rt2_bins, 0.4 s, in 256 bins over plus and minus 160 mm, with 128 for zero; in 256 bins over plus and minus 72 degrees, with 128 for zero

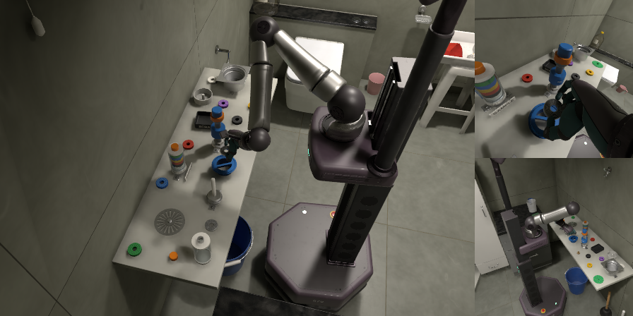R 447 8 925, 41 8 -91, 21 -98 1, 25, tips 16 19 107, 17 74 108, 6 44 65, -10 41 58, -22 41 52. Base. Camera 285 961 2070, 8 -63 -77, -99 -12 0

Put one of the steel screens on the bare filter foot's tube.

0 138 191 157 129 128 155 230 128 128 128 128 128 128 128 128 128 128 128 128 128 128 128 128 128 128
